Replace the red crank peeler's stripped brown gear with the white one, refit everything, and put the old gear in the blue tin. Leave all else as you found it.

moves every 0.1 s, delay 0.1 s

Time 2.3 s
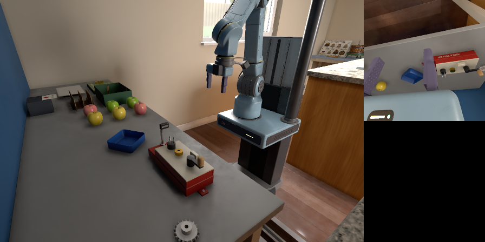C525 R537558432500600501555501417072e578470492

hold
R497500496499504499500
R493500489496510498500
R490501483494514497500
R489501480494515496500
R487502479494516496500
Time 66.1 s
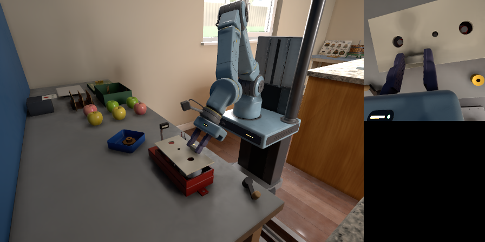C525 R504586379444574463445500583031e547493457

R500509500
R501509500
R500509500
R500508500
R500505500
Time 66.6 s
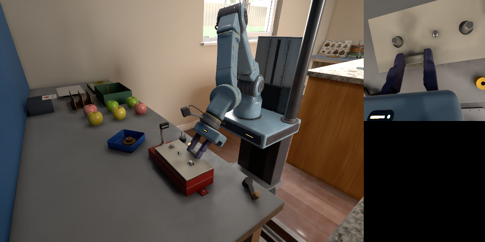C525 R504590379444574463445500583031e546495455

hold
hold
R500501500500500500510
hold
R500501500
hold
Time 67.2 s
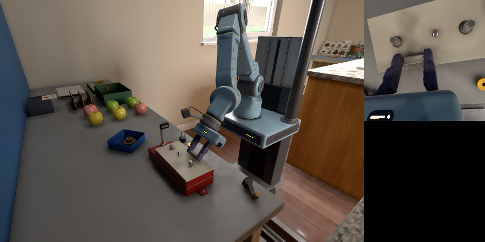C525 R504591379444574463445500583041e545495454

R500499501
R500493505
R500486512500500500492
R503485528
R506490543
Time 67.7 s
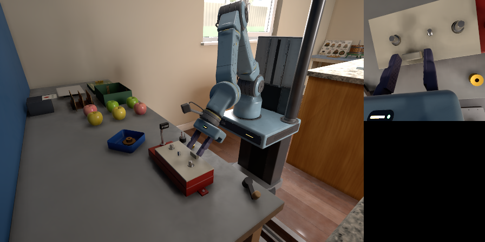C525 R505587383444574463445500583037e547493457

R507498551e505481531
R508508553
R508518551500500500500
R508524546
R506527535
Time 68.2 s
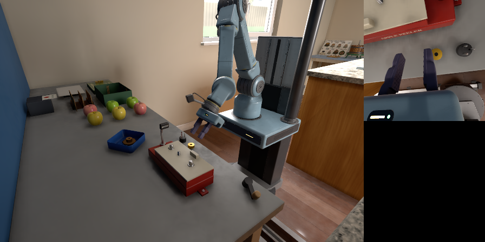C525 R509590410444574463445500583033e548484471

R504524524
R502514511
R500505503
hold
R500500500
R499500500
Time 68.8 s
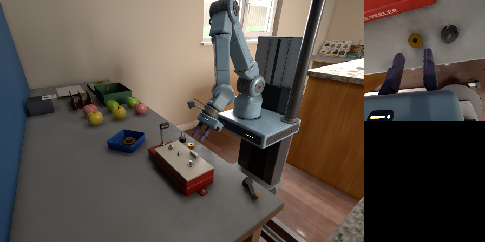C525 R510599418444574463445500583033e541487473

R494501496
R487503492
R485508490
R486513491
R492514494
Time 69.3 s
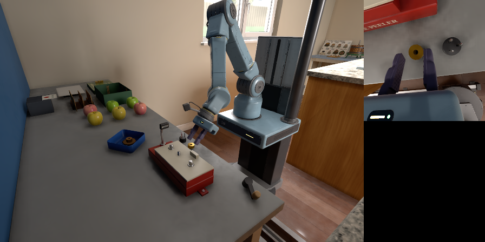C525 R505601415444574463445500583033e538490472

R498511497
R501505498
R502502498
hold
hold
